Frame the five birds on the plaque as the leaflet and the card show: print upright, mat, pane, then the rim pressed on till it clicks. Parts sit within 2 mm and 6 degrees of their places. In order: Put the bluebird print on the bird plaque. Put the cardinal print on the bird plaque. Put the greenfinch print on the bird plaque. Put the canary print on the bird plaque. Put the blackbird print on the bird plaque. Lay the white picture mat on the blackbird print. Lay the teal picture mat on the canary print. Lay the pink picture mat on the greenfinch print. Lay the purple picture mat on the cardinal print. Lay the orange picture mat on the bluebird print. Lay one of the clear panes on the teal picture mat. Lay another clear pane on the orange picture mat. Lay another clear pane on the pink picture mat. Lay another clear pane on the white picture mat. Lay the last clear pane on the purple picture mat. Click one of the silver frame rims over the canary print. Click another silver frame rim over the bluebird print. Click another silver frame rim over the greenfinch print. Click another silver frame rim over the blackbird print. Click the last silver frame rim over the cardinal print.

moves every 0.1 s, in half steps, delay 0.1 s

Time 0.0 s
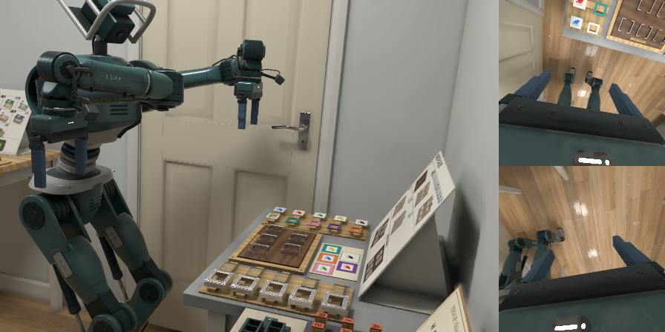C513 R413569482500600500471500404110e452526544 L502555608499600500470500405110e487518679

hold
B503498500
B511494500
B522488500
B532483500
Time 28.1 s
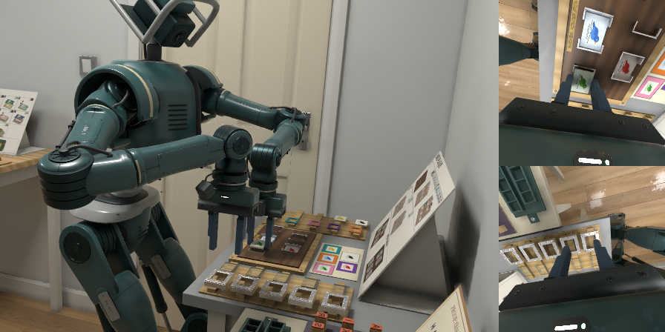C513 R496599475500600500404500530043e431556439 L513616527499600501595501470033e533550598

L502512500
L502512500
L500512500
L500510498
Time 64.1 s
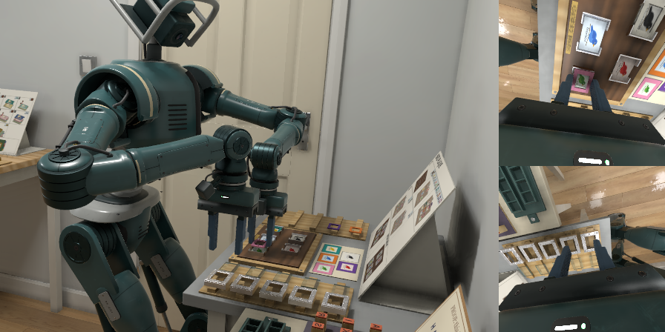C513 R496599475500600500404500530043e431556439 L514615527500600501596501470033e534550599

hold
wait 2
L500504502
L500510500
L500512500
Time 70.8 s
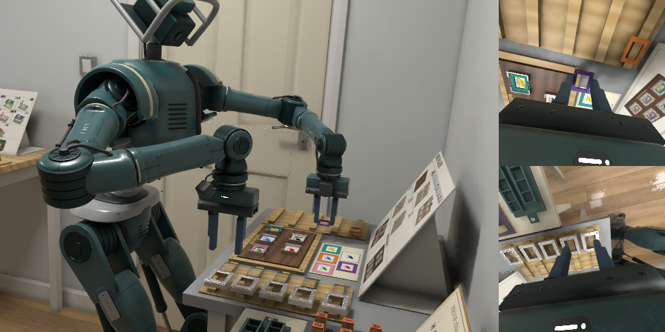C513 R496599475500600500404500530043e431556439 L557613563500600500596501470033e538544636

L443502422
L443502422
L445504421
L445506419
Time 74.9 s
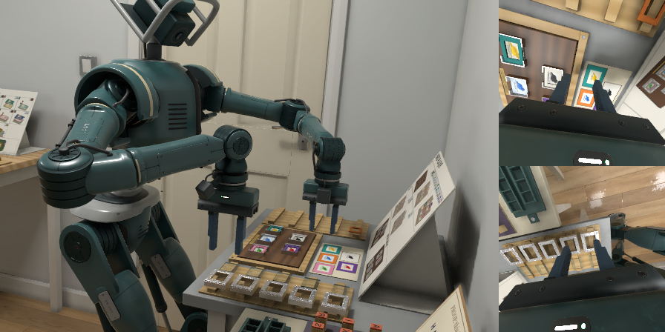C513 R496599475500600500404500530043e431556439 L557613551499600500596501471043e538546623

L579502571
L579504573
L577506571
L560506556
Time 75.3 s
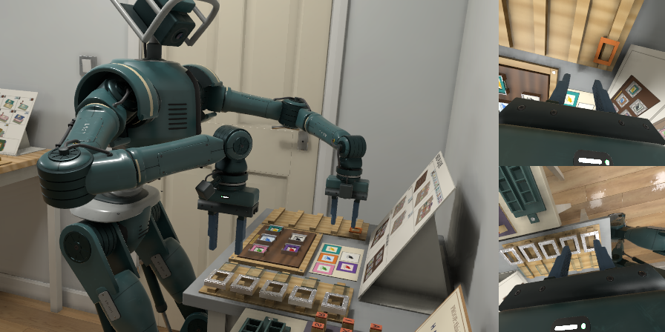C513 R496599475500600500404500530043e431556439 L574613566499600500596500471043e538545631

L541506537500502500500
L521502519
L508500505502500500500
hold
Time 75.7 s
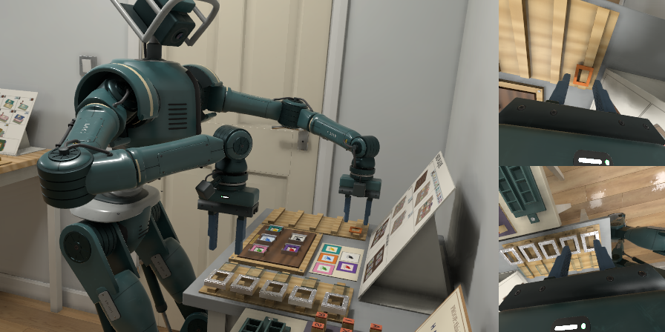C513 R496599475500600500404500530043e431556439 L584614575499600500595501470043e538546633

hold
L500508500
L500516500
L500522498
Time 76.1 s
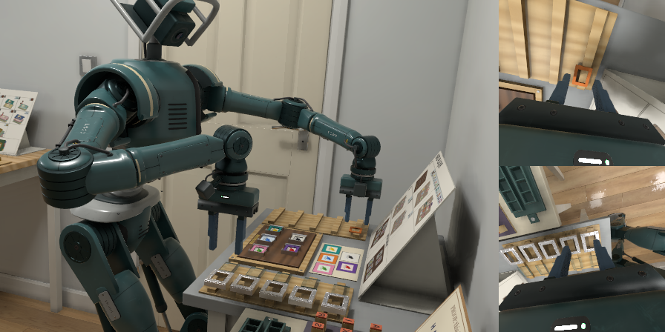C513 R496599475500600500404500530043e431556439 L584614575499600500596501471043e538546633

L500522498
L500518498
L500514500
L500508500
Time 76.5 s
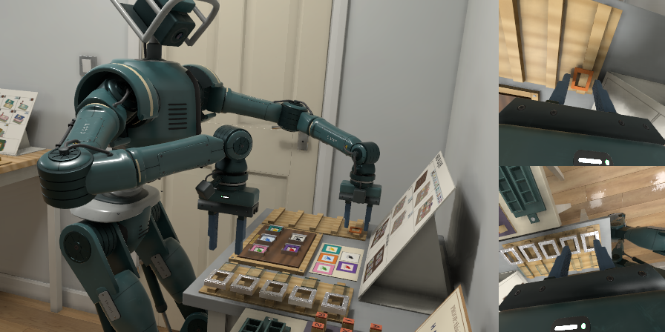C513 R496599475500600500404500530043e431556439 L584619575499600501596501471043e538548631

hold
L500502500
L500500500500500500485
hold
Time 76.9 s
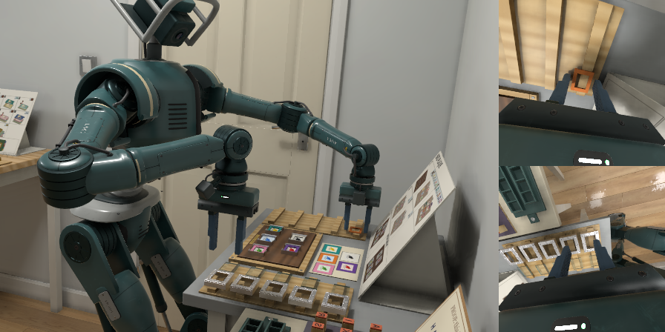C513 R496599475500600500404500530043e431556439 L584620575499600501596501471043e537549631

hold
L500500500
hold
L500500500498500500494
hold
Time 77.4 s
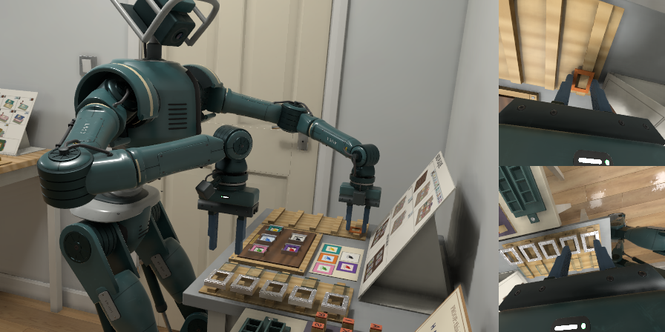C513 R496599475500600500404500530043e431556439 L584620575499600501596501471033e537549631

L500500500500500500500
hold
L500500500
hold
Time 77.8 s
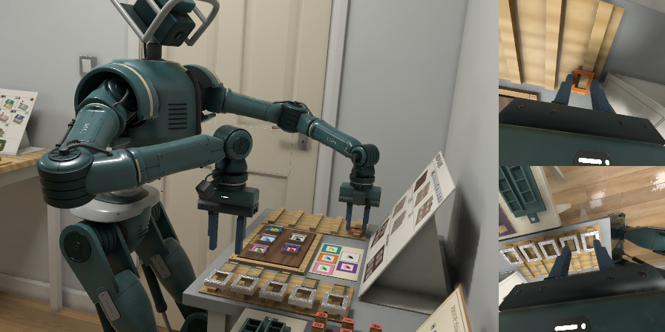C513 R496599475500600500404500530043e431556439 L584620575499600500596501470033e537549631

hold
L500486500
L496470498
L481468491
L461476483
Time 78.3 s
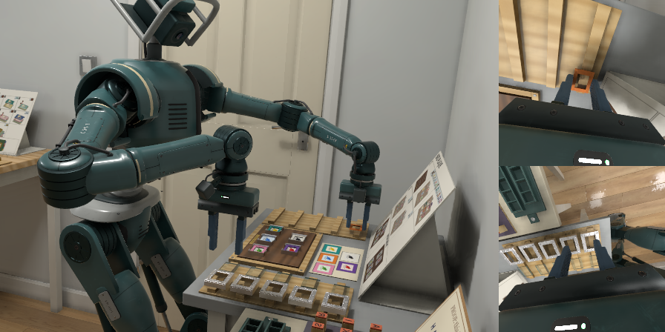C513 R496599475500600500404500530043e431556439 L584617575499600500596501471033e538547632

L434484468e499484516
L409488456500500500500
L397496451
L397498451
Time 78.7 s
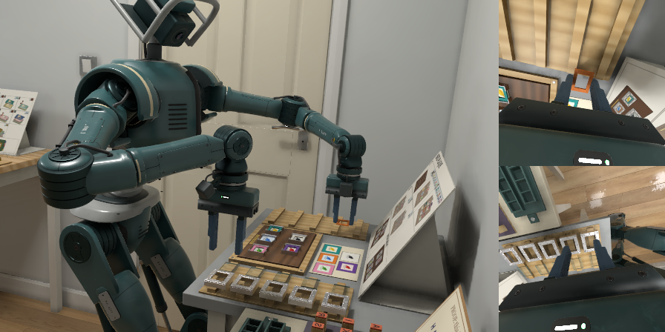C513 R496599475500600500404500530043e431556439 L570613569500600500596500470033e538544635

L399500453
L397500451
L397502453
L397504453498500500500
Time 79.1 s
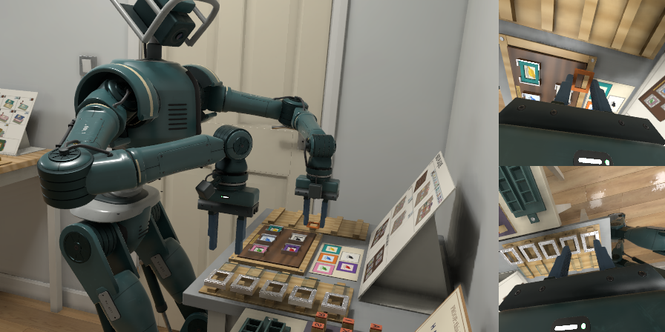C513 R496599475500600500404500530043e431556439 L548613559500600501596501471033e538545632

L397508451
L401510452
L421510463
L446510475
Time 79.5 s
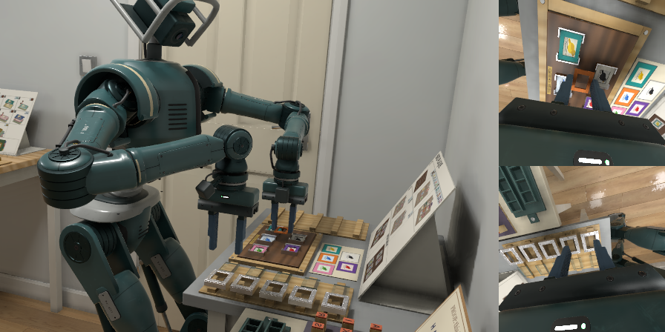C513 R496599475500600500404500530043e431556439 L526614549500600500596500471033e538548622

L473508488
hold
L500500498
hold
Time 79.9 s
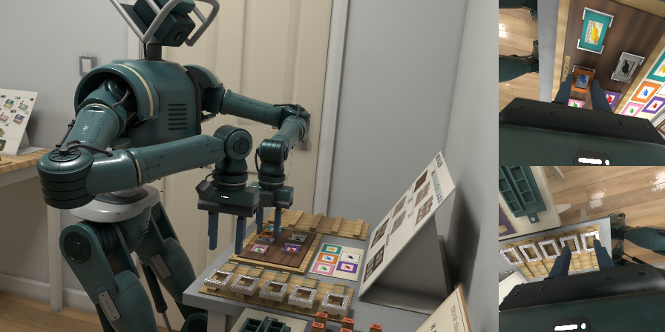C513 R496599475500600500404500530043e431556439 L519616545499600500596501471033e538550617

hold
L500504500
L500510500
L500512500
L500512500500498500500
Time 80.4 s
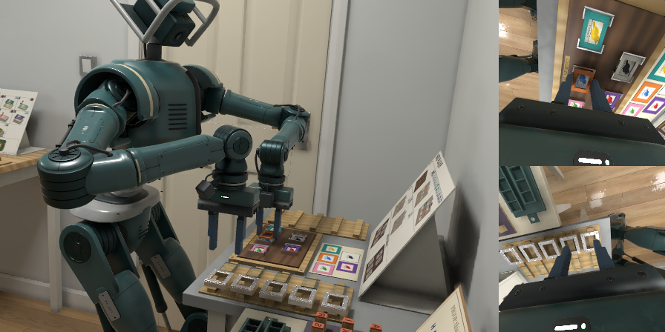C513 R496599475500600500404500530043e431556439 L519617545499600500596501470033e537550617

L498510500
L498508500
L500506500
hold
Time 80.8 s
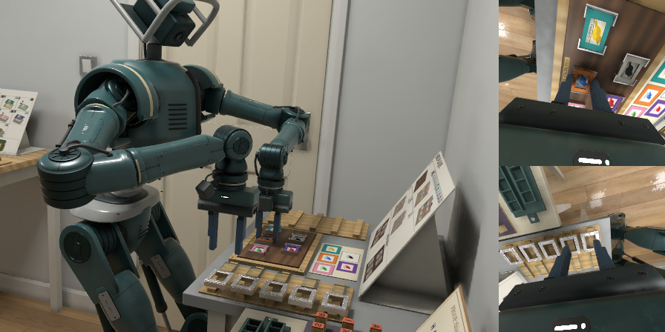C513 R496599475500600500404500530043e431556439 L519619545499600500596501471033e537551617

hold
L500502500500500500510
hold
hold
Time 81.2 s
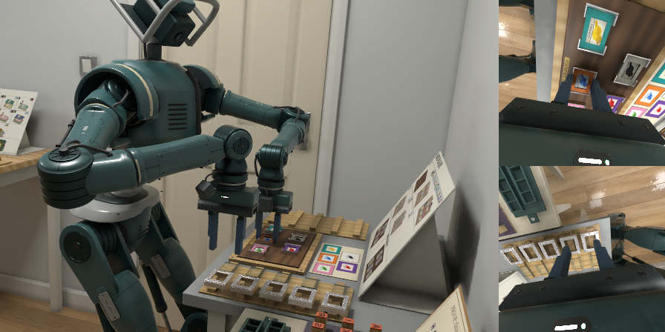C513 R496599475500600500404500530043e431556439 L519619545499600500596501471038e537551617

hold
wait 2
R501504512 L500490500
R502510526 L500480500
R501518542 L502472500
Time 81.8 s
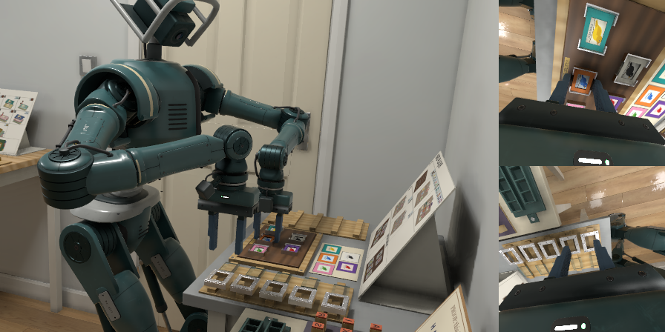C513 R496599476500600500405500530043e432556439 L519619545499600500596501471043e537551617

R502524554 L502470502
R502526562 L505468518
R502526564 L510470537
R504524562 L518472565
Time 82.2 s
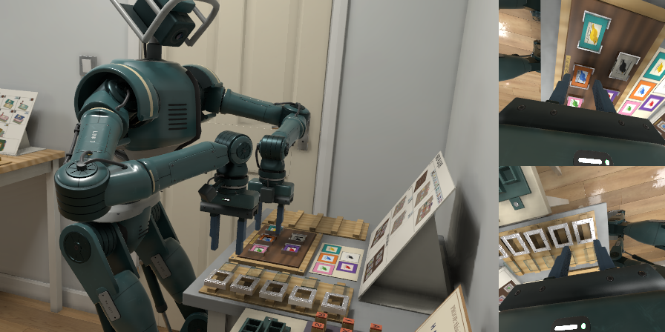C513 R497604487500600500404500530043e438562442 L520612546499600500596501471043e538548619

R504524560e537524518 L526474587
R501520548e531508510 L528478596
R500512534e522504507 L528482598
R501506516 L528486598
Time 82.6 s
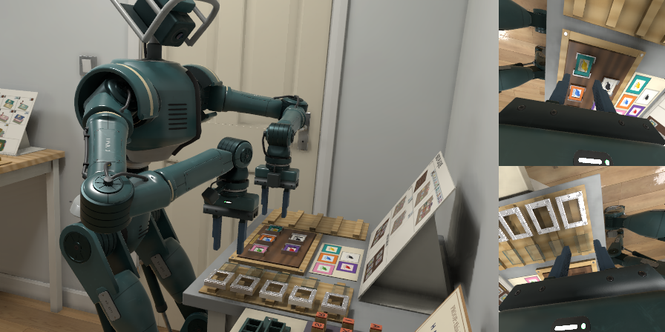C513 R497609499500600500404500530043e446568446 L524607563499600500596500471043e537544637

L528486596e468476596
L526486596
R500500500 L526486596
L528486598
